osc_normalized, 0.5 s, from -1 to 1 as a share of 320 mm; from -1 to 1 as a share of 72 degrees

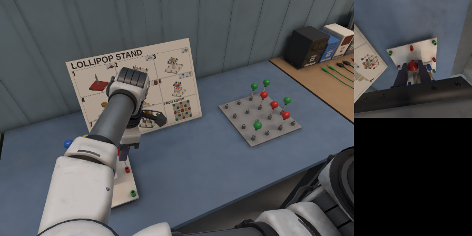R 685 166 129, 8 28 -96, -95 30 0, 26. Base. Camera 299 259 636, 56 -42 -72, -61 -79 -2

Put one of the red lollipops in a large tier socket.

[0.000, 0.001, -0.068, 0.001, -0.003, 0.000, 0.59, 0.000, 0.000, 0.000]
